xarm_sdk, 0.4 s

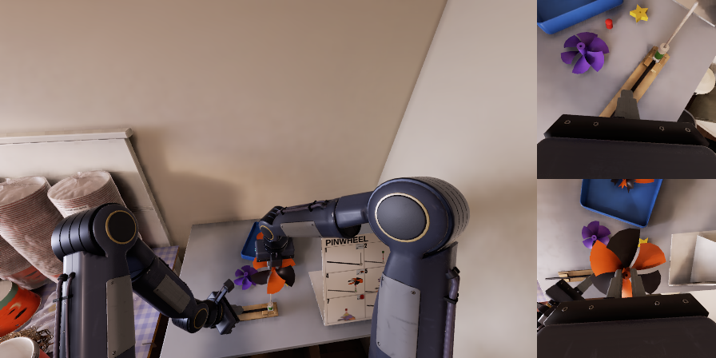R 442 -70 182, 11 0 -99, 1 -100 0, 14. L 381 55 31, 32 -48 -82, -84 -55 0, 0. Base. Camera 60 -10 792, 82 -9 -57, -11 -99 0
right.set_servo_cartesian([441.6, -69.6, 181.8, 179.9, -6.1, 0.7])
right.set_gripper_position(109)
left.set_servo_cartesian([381.5, 55.4, 31.1, 179.9, -35.3, -56.6])
left.set_gripper_position(0)
base.move(0.0, 0.0, 0.0)

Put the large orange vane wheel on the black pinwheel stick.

right.set_servo_cartesian([382.7, -53.4, 164.7, 180.0, -5.7, 0.7])
right.set_gripper_position(0)
left.set_servo_cartesian([381.2, 55.6, 29.4, 179.7, -35.0, -56.5])
left.set_gripper_position(1)
base.move(0.1, 0.0, 0.0)
